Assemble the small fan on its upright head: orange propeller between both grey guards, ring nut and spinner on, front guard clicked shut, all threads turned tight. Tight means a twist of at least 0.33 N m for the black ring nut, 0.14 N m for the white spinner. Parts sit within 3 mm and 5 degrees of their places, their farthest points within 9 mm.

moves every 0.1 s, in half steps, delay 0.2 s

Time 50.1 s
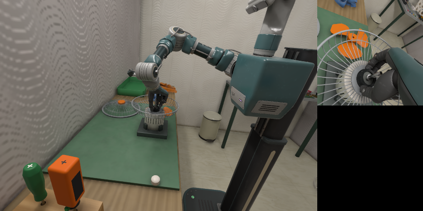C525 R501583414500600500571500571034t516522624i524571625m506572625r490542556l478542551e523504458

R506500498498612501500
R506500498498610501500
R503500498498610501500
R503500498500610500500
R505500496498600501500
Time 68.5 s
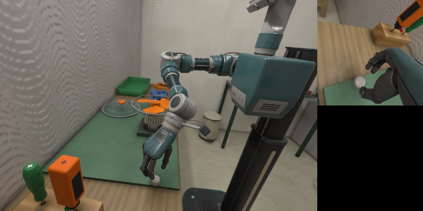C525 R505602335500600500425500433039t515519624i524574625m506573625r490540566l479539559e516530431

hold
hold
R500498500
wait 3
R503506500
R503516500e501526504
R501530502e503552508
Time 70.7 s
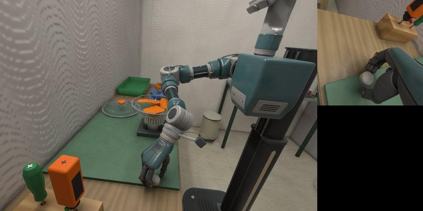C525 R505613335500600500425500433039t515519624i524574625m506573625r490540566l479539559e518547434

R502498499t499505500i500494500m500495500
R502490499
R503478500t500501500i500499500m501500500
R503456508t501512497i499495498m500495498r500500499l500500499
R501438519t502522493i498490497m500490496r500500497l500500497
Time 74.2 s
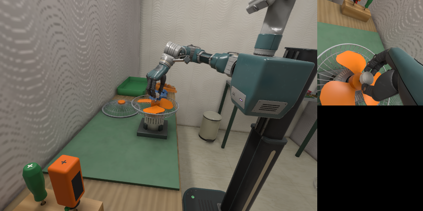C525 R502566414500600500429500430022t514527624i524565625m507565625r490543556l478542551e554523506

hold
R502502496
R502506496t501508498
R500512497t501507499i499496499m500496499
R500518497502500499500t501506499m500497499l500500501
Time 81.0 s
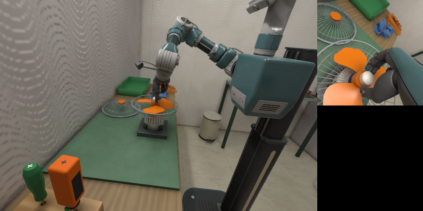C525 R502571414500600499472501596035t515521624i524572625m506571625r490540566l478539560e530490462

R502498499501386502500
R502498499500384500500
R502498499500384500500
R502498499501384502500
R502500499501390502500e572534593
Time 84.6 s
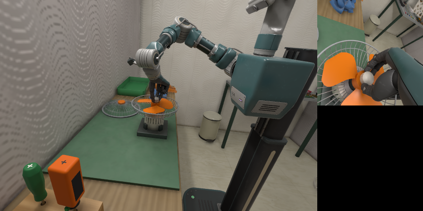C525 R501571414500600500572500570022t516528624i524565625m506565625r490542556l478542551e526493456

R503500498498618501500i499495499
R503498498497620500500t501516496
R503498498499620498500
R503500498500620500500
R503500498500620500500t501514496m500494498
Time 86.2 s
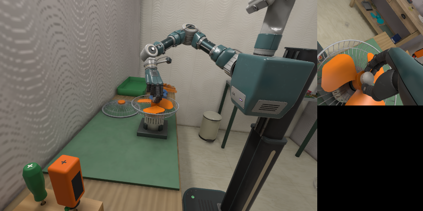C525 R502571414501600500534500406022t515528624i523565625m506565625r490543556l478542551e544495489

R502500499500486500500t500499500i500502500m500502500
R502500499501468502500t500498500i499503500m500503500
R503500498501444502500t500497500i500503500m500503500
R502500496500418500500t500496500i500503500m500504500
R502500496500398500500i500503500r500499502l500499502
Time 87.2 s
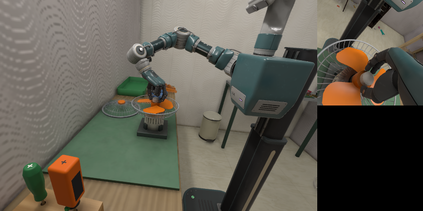C525 R502571415500600500599500485034t515522624i524571625m506572625r490541560l479540554e528501469

R503500498503380500500e487482448
R502500499501380502500r500500502l501499502e498462452
R502500499501380502500
R503498498501380502500r500500501l500500501
R503500498502380499500
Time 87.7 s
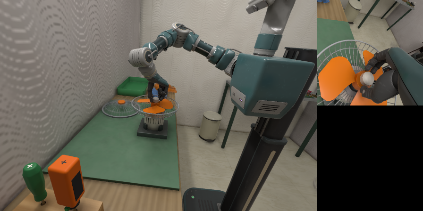C525 R501571414500600499564501577035t515522624i524572625m506572625r490540565l479539559e526495457

R502498499502382499500
R500498497501382502500
R500498497501382502500
R502500499501380502500
R502498499500380500500e548498584
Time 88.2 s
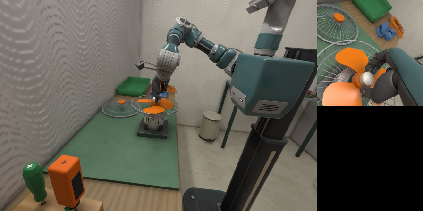C525 R501571414500600499466501594035t515522624i524572625m506572625r490540566l478539559e530491465

R502498499500382500500
R502498499501382502500
R502500499501380502500e574532607
R502500499500386500500
R502498499500396500500
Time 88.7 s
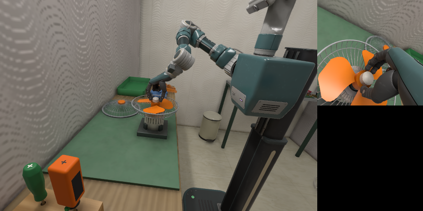C525 R502571415500600500402500519035t515522624i524572625m506572625r490540566l478539559e544494488

R499498498498406501500e555524556
R499500498498418501500
R498498497498432501500
R499498498499458498500
R499500498500482500500
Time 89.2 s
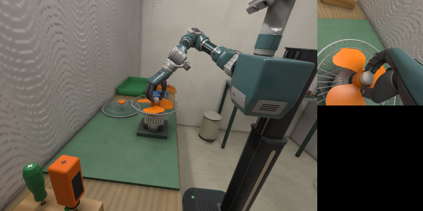C525 R502571414500600500420500440035t515522624i524572625m506572625r490540566l478539559e555499501

R502500499500496500500
hold
hold
hold
Rt500504500i500496500m500495500
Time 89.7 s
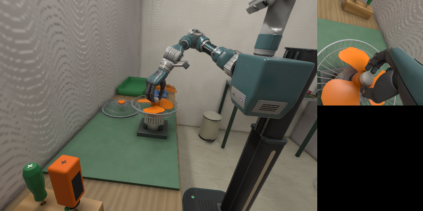C525 R502571415500600500428500430035t515522624i524572625m506572625r490540566l478539559e556500502

R502500496500504500500
R502500496500510500500t500504500i500496500m500495500
R503500498500520500500t500504500i500496500m500497500
R503500498500544500500t500499500i500501500m500499500e489512498
R503500498500568500500t501509498i499496499m500495498r500500499e476516490
R502500496500594500500t502520494i499490497m499490496r500500497l501501498e452516471
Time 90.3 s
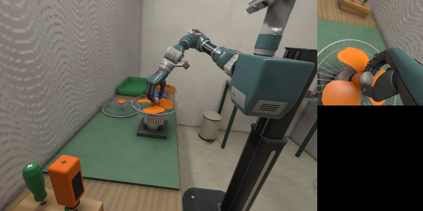C525 R502571415500600500422500438025t515527624i524567625m506566625r490540566l478539559e555500501

R500500497500610500500t503529490i498485496m499486494
R499498496500620500500t502526491i498487496r500500497l501501497
R500498497500622500500i498487496r500500497e420470400
R502500496500622500500t502523492i499489497m500490496l500500498e429464391
R500500497500620500500t503520494i499491498m500491497r500500497l500500498
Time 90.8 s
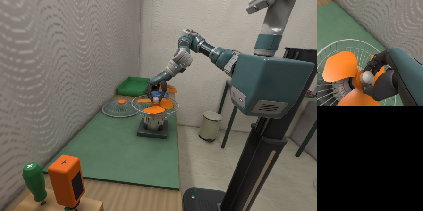C525 R502571415501600499402501519021t515529624i523565625m506564624r490540563l479540557e539499486

R500500497502620499500t503517495i499492498m500492498l500500498e453472398
R502500499500622497500t502514496i499494498m500494498r500501497l500501498e466470406
R502500499500622497500t502512497i499495499m500495498l500501498e478468415
R502500499499622498500t501509498i499496499m500496499r500501498l500501498e486476429
R502500499500622500500t501508498i499497499r500501498l500501498
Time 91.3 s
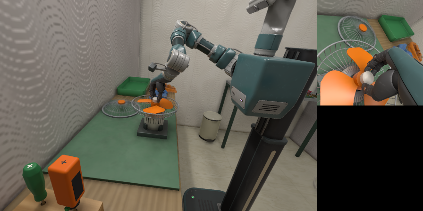C525 R502571414500600499466500594022t515528624i524565625m506564625r490541559l478541553e529492462

R502500499499622498500m500497499e486512473
R503500498499622498500i500497499r499501499
R504500499499620498500t501510497i500496499m500496498r499501499
R504500499499620498500t502513497i500495499m500495498
R503500500498620501500t502515496i499494499m500495498
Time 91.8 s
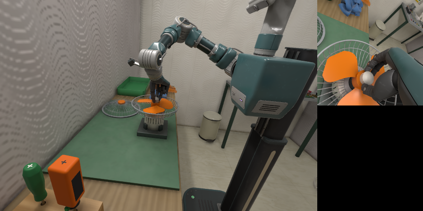C525 R502571414500600500564500577023t515527624i524565625m506564625r490542556l478542551e526494456

R504500499498622501500t502517495i499494498m500494498
R504500499498622501500r500501500
R504500499497620500500t502516496
R504498499497620500500i499495499
R504498499497620500500t503517495
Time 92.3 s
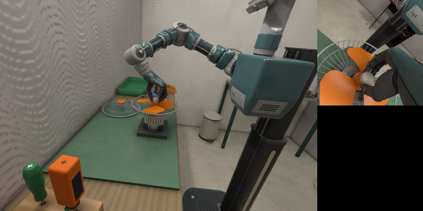C525 R501572414500600501597501474022t514527624i524564624m506564625r490543556l478542551e530497470

R504498499498618501500e560504587
R503498498498600501500t504516496
R503498498498578501500t504515496
R503498498498544501500t504514497i499495499m500494498
R503498498498518501500t504513497
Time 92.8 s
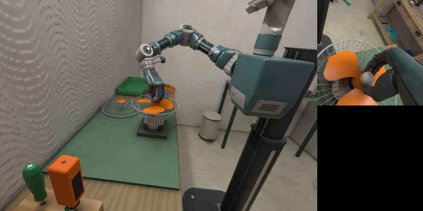C525 R501572414500600501545500411022t513527624i523565625m506564625r490543556l478542551e543495488

Ri499496499m500495498
Rt504512497
Rt503511498m500496499
Rt502506499i500498499m500498499
R505500496501498502500t499500500i501500500m500499500
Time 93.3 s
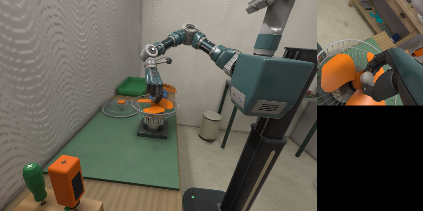C525 R501572414501600500532500405022t514527624i523565625m506564625r490543556l478542551e544495489

R505500496501492502500t500499500i500501500m500501500
R503500498500486500500t500499500i500502500m500502500
R502500499500468500500t501499500i499503500m500503500
R502500499500446500500t501498500i500503500m500503500
R502500496501420502500t501496500i500505500m500506500r500498503l501498502
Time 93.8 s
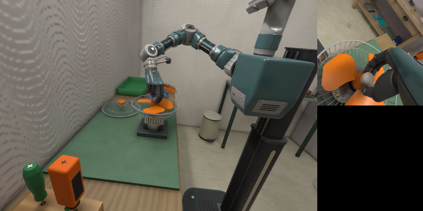C525 R502572415501600500547500412028t514525624i523567625m506567625r490543556l478542551e542496488

R502500496501400502500t501497500m500504500r500499503l500499503
R502500496500390500500r500498507l501498506
R502500496500386500500
R502500499500384500500r500500504l500500503
R503498498501384502500r500500502l500500502e466498429
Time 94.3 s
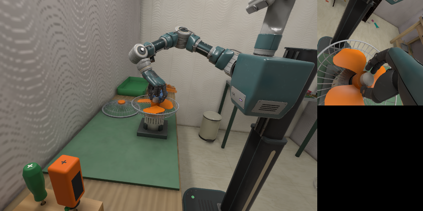C525 R502572414500600499598500480035t515522624i523572625m506572625r490541563l479539557e530501474

R503498498503384500500r500500502l500500502
R503498498503384500500e485484445
R500500497501386502500e496466451
R502500499501386502500r500499501
R503498498501384502500
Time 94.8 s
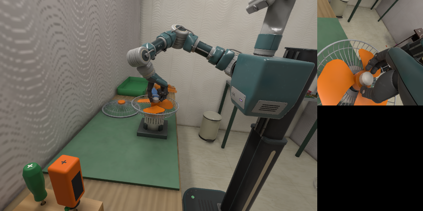C525 R502572414500600499577500564035t515521624i523572625m506572625r490541565l478539559e525498459

R503498498501384502500
R502498499501386502500
R502500499501386502500
R502500499503386500500
R500498497502386499500
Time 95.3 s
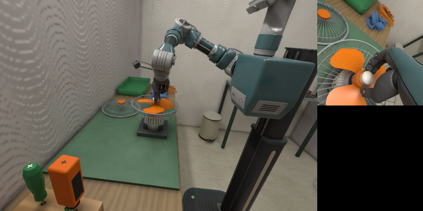C525 R502572415500600499488501599035t515521624i523572625m506572625r490540566l478540559e528493461

R500498497500386500500e539490568
R500498497500386500500
R503498498501384502500
R502500499501384502500
R502500499500386500500e572530603
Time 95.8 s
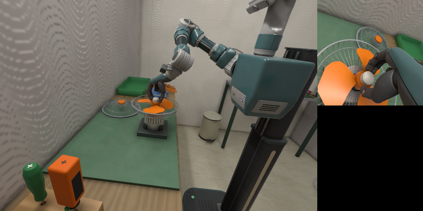C525 R502571414500600500406500534035t515521624i523572625m506572625r490540566l478540559e538492479

R502500499500390500500
R502498499498398501500
R500500500498416501500
R497498500498442501500e533512528
R499498498500472500500
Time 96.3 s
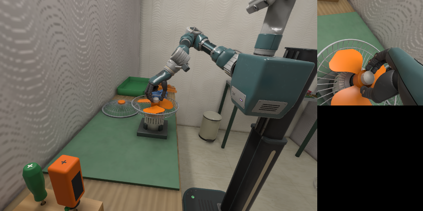C525 R502572414500600500410500456035t515521624i523572625m506572625r490540566l478540559e553499499

R500498497
hold
hold
hold
R502500499500500500500
Rt500505500i500496500m500495500
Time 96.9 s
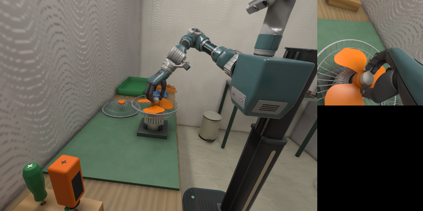C525 R502571414500600500416500445035t515521624i523572625m506572625r490540566l478540559e555499500

Ri500491500
R502500496500506500500t500505500i500496500m500495500
R502500496500512500500t500505500i500496500m500495500
R503500498500528500500t500504500i500501500m500495500
R503500498500550500500t501504499i500498500m500498499
R502500496500574500500t502519494i499490497m500491496r500501498l501500499
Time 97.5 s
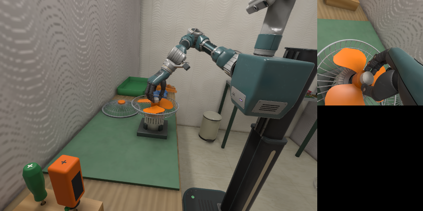C525 R502571414500600500412500453024t514527625i524567625m506566626r490540566l478540559e554499499

R502500496500596500500t504531487i498482494m499484492r500500497l501500497e442472436
R502500496500608500500t504532487i498482494
R502500496500612500500m499484493r500500497e430468403
R500500497500612500500t504530488r500500497l500500498
R500500497500614500500t505528489i497484495m500486494l500500498
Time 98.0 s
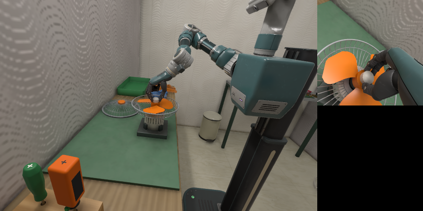C525 R502572414500600499402500521020t514530624i524565625m506564625r490540563l479540557e540493483

R500500497502614499500t505526490i497486496m500487495r500500497l500501498e450498410
R503500498500614497500t505524491i498487496m500489495l501501498
R503500498500612497500t504522492i498488496m500490496r500501497l501501498e473494428
R503500498499612498500t504521493i498488496l500501498e481490440
R503500498500614500500t503520494i498489497m500491497r500501498l500500498
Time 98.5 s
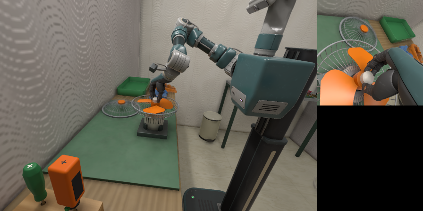C525 R502572414500600500462500593020t515530624i524565625m506564625r490540559l479541554e529492462

R503500498500614500500l500501498
R502500499500612500500r500501499l500501499e487522489
R502500499500612500500
R503500498500612500500t502520494i498490497m499493497r499501499
R503500500499612498500t502519494i498491497r499501499
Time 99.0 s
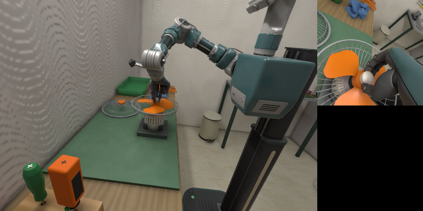C525 R502572414499600500555500583021t515528624i524565625m507563625r490541557l478542551e526494456

R503500500497610500500
R504500499498612501500r500501499
R504500499500612500500
R504500499500612500500t503522493i499490497m500492497
R503500498500602500500t505523493
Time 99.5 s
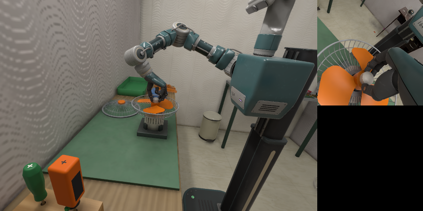C525 R501572414500600500600500502021t514528624i523564625m506563625r490543556l478542551e528498467

R505500496498586501500m500491496
R505500496498560501500t509522493m500490496
R503500498498530501500t511522493
Rt514521494i498493498
hold
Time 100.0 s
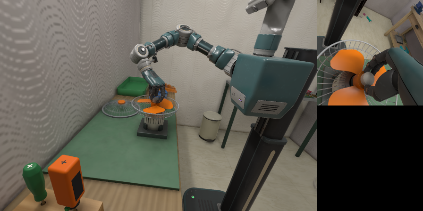C525 R502572415501600500576500435020t507529623i524562625m507565625r490543556l478542551e535497480

Rt516521494
Rt513517496i498495498m499492497
R502498496t505506499i499498499m499497499
Rt499500500i500501500m500501500
R502496496t500499500
R503494498t500499500i500501500m500502500
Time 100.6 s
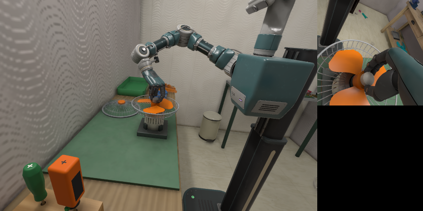C525 R502572414501600500576500435022t507527624i524563625m507565625r490543556l478542551e535497480

R503490498t501498500i500502500m500503500
R503486498t501495500i500505500m500505500r500500501l500500501e503488498
R502472499t505489500i500511500m500510500r500498504l500498503
R502462499t506485500i500516500m500514500r500499504l501497504
R502462499t506489500r500498507l500499504
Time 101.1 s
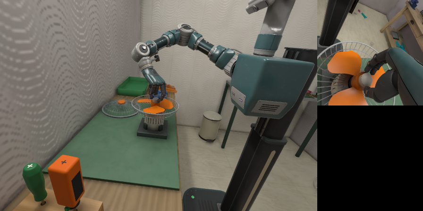C525 R502569414500600500576500435034t508521624i524569625m507571625r490542557l478542552e536495479

R503472498t504495500l500500502
Rr500500504l500500502
Rr500500502
Rr500500502l500500502
hold
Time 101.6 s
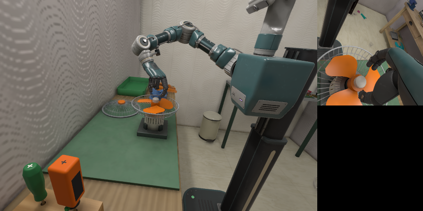C525 R502563414500600500576500435056t515511624i524582625m507583625r490540565l478540557e538493480

Rl500500502
Ri499501501m499499500r500500501
Rt500495501i498507501m499491497
Rt500487501i495515501m498473483l501499501
Rt500480500i494517500m499465464
Rt501482498i494516497m501472454
hold
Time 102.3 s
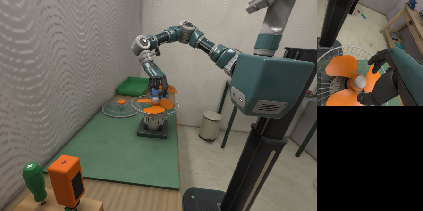C525 R502563414500600500576500435062t515499625i520596626m505557609r490540566l479539559e538493480

hold
Rm500499495
Ri499501500
hold
hold
hold
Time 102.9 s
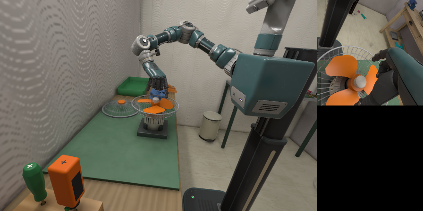C525 R502563414500600500576500435071t516488623i515606623m506543574r490540566l479539560e538493480

R498492504t500509501i500490502
R491488511500496500500t500515501i500484501
R481482521500484500500t500515499i500483497
R473484532500468500500t499513492i500487490
R464490539501444502500i500494492
R458500545503422500500i500496492
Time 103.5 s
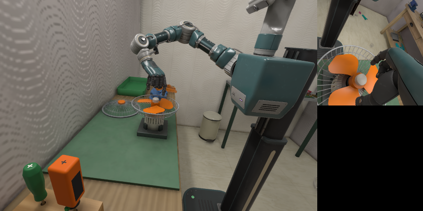C525 R499561418500600500580499440047t516503623i515588623m506543574r490540566l479539560e536494478

R454512548503402500500t500503495i500499498e456522438
R451520552503392500500t500505498i500496499m500500499r500500499e458522439
R451526552501386502500t500502496i500500499m500501500r500500499e468518449
R450528554501386502500t500500498r500500499
R451532552503386500500m500500501r500500501
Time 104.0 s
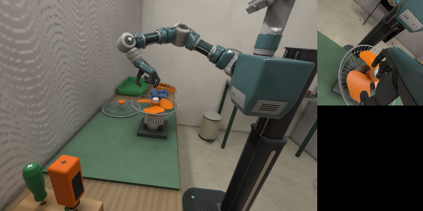C525 R487562430500600500599500511035t515512614i515581615m506543574r490540566l479539560e527498466

R450536551504386502500r500500501
R450538551502386503500e504498509
R450538551501386502500
R450538551501384502500
R451540548501384502500
